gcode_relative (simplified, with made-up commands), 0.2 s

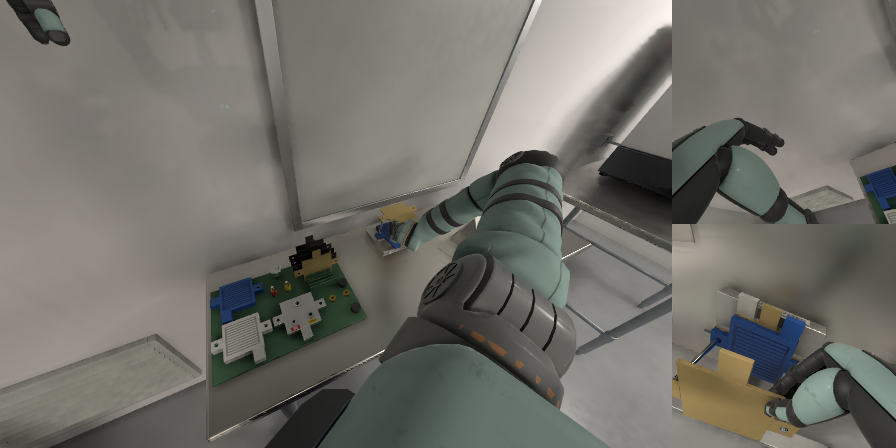R 328 -656 146, 68 -73 -6, 7 14 -99, 0, tips 13 33 105, 19 44 106, 4 47 105. L 423 -76 688, 0 0 -100, -100 0 0, 81, tips 13 10 103, 18 -89 104, 3 -90 105. Base. Head -46 41. Camera 51 -64 691, 52 -54 -66, -72 -70 0

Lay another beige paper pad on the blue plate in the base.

T1 G91 G1 X0.3 Y-0.3 Z-1.2 A1.1 B-0.3 C0.0 S0.0
T1 M100 (thumb) 1.0 0.2 0.3
